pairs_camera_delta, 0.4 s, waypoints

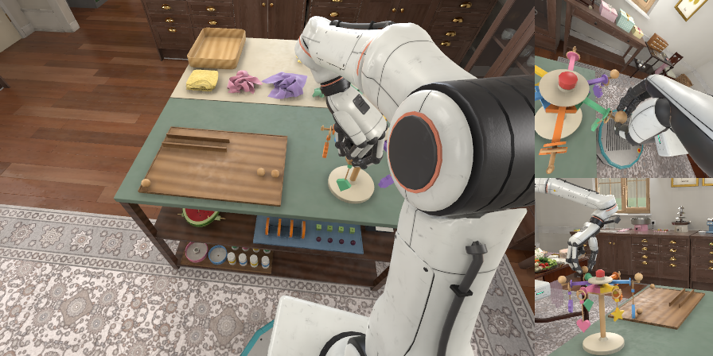R 222 -62 699, -1 62 79, 79 49 -37, 24, tips 22 45 175, 34 92 178, 9 89 176, -13 61 79, -32 59 72. Base. Camera 1587, 0 -62 -79

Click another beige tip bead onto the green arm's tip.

grip=-20 thumb thumb_x=+3 thumb_y=+34 thumb_z=-12 index index_x=-3 index_y=-18 index_z=-5 middle middle_x=-1 middle_y=-15 middle_z=-6 ring ring_x=-1 ring_y=-2 ring_z=+5 little little_x=+3 little_y=-2 little_z=+5 | base forward=+0 left=+0 turn_left=+0.0
